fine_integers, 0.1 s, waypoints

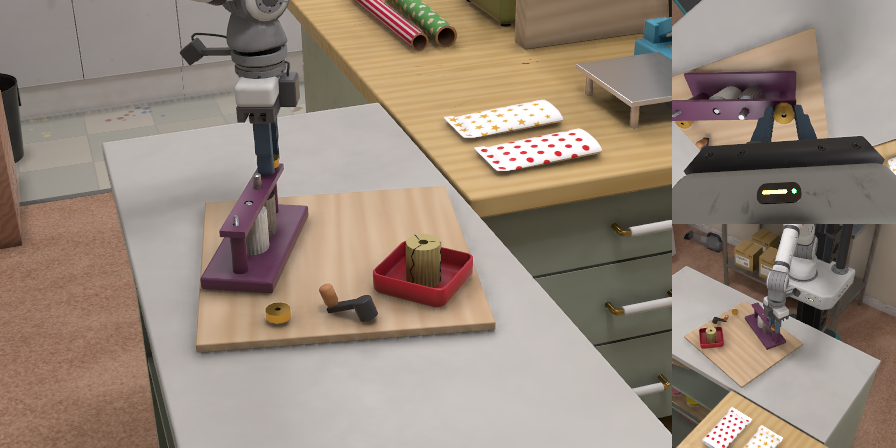R 604 169 110, 1 0 -100, 42 91 1, 29. Camera 299 -1129 708, 26 85 -47, 95 -31 -4
60359,16925,10975,6795,30590,54,2920

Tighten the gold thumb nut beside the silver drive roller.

60489,16934,10942,16550,26605,69,2534
